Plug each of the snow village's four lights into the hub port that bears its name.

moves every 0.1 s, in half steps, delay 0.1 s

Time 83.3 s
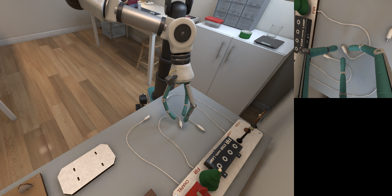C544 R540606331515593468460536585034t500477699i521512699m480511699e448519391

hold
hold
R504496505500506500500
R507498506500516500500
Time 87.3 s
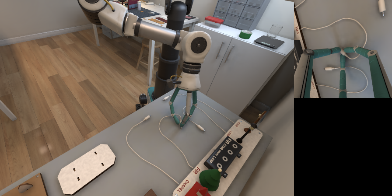C544 R542614331498593464507536593009t500487698i509504699m491505699e461530392

R501492504t500518493
R501482504
R501470504i473487487
R503458501t500515495i472487486m527487487
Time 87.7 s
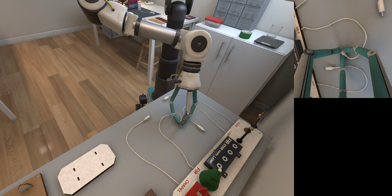C544 R542613331498593464506536593006t500490697i509503699m491504698e461530392

R502464499
Ri471487486m528488487
hold
R501494502
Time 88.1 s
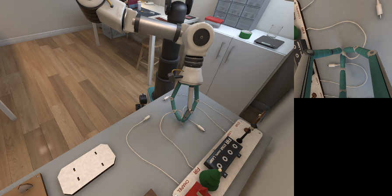C544 R542609331498593464506536593006t500490697i508504699m491504698e460529391

hold
hold
R504492499501506497500t500513496i470488485m529488486
R507488495503512490500
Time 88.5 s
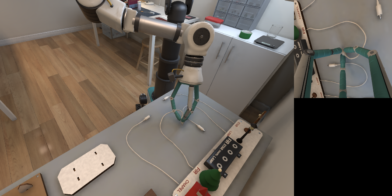C544 R542608331498593464507536593006t500490697i508504699m491505698e460528391

R515478490509524479500
R523470482514536469500i470489486m529489487
R533460474521550460500
R541454467524560452500
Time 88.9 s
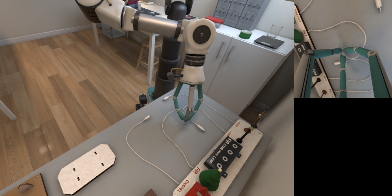C544 R545605329504595469523529593006t500490697i508505699m491505698e460528391

R548454464532566449500e508498493
R551458461534568448500t500512496i470489486m530490486
R555464459539568451500
R557470459541568452500
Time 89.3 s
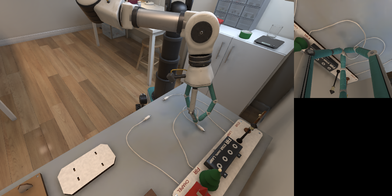C544 R553599324521596481559503581006t500491697i508505699m491506698e461528390

R559476458546568454500
R561482457549568455500i469490485
R562488455552566458500
R563494452552562463500t500510497
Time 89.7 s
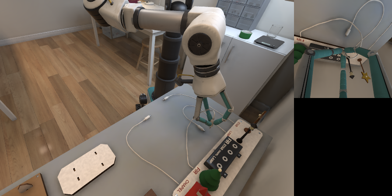C544 R564595318540591493580469551006t500491697i508505699m491506699e468530388

R563502452550554468500
R562508455544546474500
R558514460533534481500
R551518465521522488500
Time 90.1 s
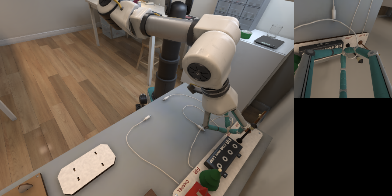C544 R574596311555584503583445514007t500491697i508505699m491506699e480531385

R540520471510512494500
R532518477t500509497m530491486
R522516485
R515510490i468490485
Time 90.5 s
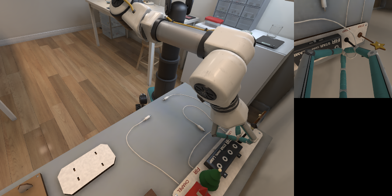C544 R581599306559581505581441504007t500491697i508505699m491506698e490530382

hold
hold
hold
R501498502t500508498i468491484m531491486
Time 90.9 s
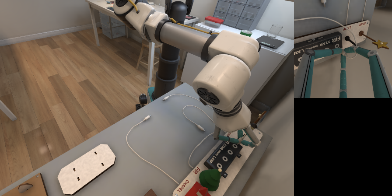C544 R582600305558581505581441504007t500491697i508505699m491506699e493529381

hold
hold
R501502502t500508498i467491484
R501506502498496501500
